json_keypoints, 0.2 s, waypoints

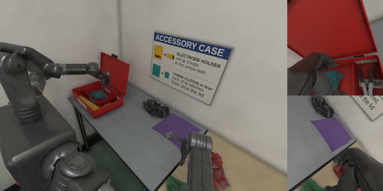R 427 -381 966, -12 0 -99, 92 37 -11, 64, tips 14 7 124, 21 86 126, 4 86 125, -13 87 122, -28 89 109. L 538 384 979, 1 2 -100, -90 -44 -2, 68, tips 15 -5 124, 21 -89 126, 4 -88 125, -13 -89 122, -28 -91 108. Base. Camera -5 -482 1559, 64 54 -55, 67 -74 5
{"right": {"points": [442.3, -381.7, 1085.5, 388.5, -396.4, 971.2, 466.0, -365.8, 961.6], "thumb": [14.5, 7.4, 124.4], "index": [21.1, 86.2, 125.8], "middle": [3.9, 86.3, 125.4], "ring": [-12.6, 87.1, 122.0], "little": [-28.0, 89.3, 109.1]}, "left": {"points": [536.2, 381.7, 1098.9, 498.3, 364.5, 978.1, 577.6, 403.0, 979.8], "thumb": [14.7, -5.4, 124.5], "index": [21.1, -88.5, 125.6], "middle": [3.8, -88.5, 125.1], "ring": [-12.7, -89.3, 121.8], "little": [-27.8, -91.3, 108.5]}, "base": [0.0, 0.0, 0.000]}

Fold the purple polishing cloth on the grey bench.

{"right": {"points": [451.1, -376.7, 1085.8, 395.9, -391.9, 971.0, 480.7, -361.0, 961.9], "thumb": [15.5, 4.4, 124.4], "index": [21.1, 89.2, 125.8], "middle": [3.9, 89.3, 125.4], "ring": [-12.6, 89.1, 122.0], "little": [-28.0, 91.3, 108.1]}, "left": {"points": [538.1, 345.0, 1106.2, 492.2, 330.1, 986.5, 581.8, 360.8, 985.8], "thumb": [14.7, -2.4, 124.5], "index": [21.1, -90.5, 125.6], "middle": [3.8, -90.5, 125.1], "ring": [-12.7, -91.3, 121.8], "little": [-27.8, -93.3, 107.5]}, "base": [-0.2, 0.1, 0.000]}
